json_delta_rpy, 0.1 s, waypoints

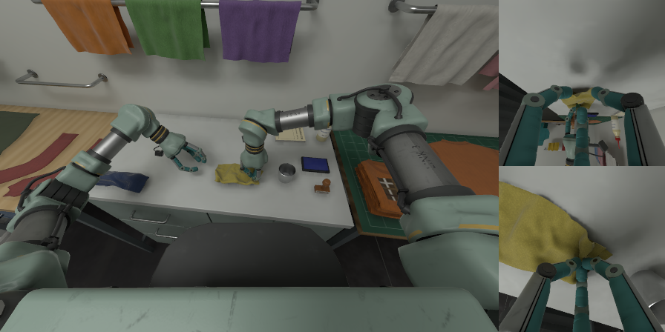R 476 -16 439, 0 0 -100, -15 -99 0, 1, tips 0 -9 147, 6 5 147, -7 4 147. L 509 196 475, -6 -59 -80, 89 33 -31, 34, tips 0 25 147, 22 -12 146, -22 -12 147. Base. Head 0 52. Camera 102 1 973, 62 0 -79, 0 -100 0

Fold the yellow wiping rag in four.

{"right": {"position": {"x": -0.1, "y": 4.4, "z": 12.8}, "rotation": {"roll": 0.0, "pitch": 0.0, "yaw": 0.1}, "grip": 0.07, "thumb": {"thumb_x": 0.0, "thumb_y": 16.4, "thumb_z": -9.5}, "index": {"index_x": -19.4, "index_y": -12.5, "index_z": -14.6}, "middle": {"middle_x": 21.4, "middle_y": -12.4, "middle_z": -15.7}}, "left": {"position": {"x": -0.2, "y": 0.0, "z": -0.8}, "rotation": {"roll": 0.1, "pitch": 0.2, "yaw": 0.4}, "thumb": {"thumb_x": 0.0, "thumb_y": -0.2, "thumb_z": -0.1}, "index": {"index_x": 1.0, "index_y": -0.7, "index_z": 0.2}, "middle": {"middle_x": -1.0, "middle_y": -0.6, "middle_z": 0.3}}, "base": {"forward": 0.0, "left": 0.2, "turn_left": 0.0}, "head": {"pan": -0.3, "tilt": 0.0}}
